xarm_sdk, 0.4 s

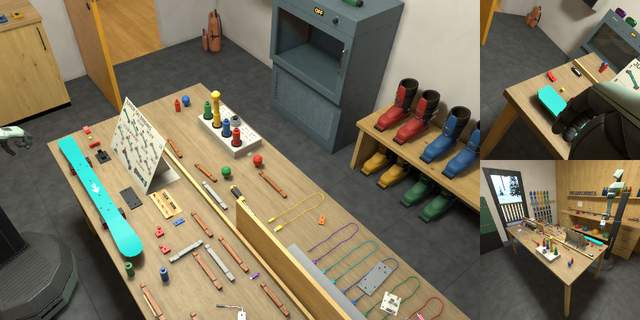R 79 301 1004, 0 0 -100, 0 100 0, 46, tips 20 23 148, 31 89 150, 8 89 150, -13 48 80. Base. Camera 1727 -151 2298, -43 56 -71, 79 61 0
arm.set_servo_cartesian([79.3, 300.9, 1004.3, 179.8, 0.0, 179.8])
arm.set_gripper_position(342)
arm.move_thumb(19.8, 23.4, 148.4)
arm.move_index(30.6, 88.7, 149.9)
arm.move_middle(8.3, 89.1, 149.8)
arm.move_ring(-13.3, 48.4, 80.2)
base.move(0.0, 0.0, 0.0)

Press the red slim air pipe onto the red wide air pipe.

arm.set_servo_cartesian([79.2, 301.6, 1004.0, 179.9, -0.1, 179.8])
arm.set_gripper_position(343)
arm.move_thumb(19.7, 23.3, 148.5)
arm.move_index(30.6, 88.9, 150.0)
arm.move_ring(-13.3, 48.4, 80.3)
base.move(105.0, 11.5, 12.9)
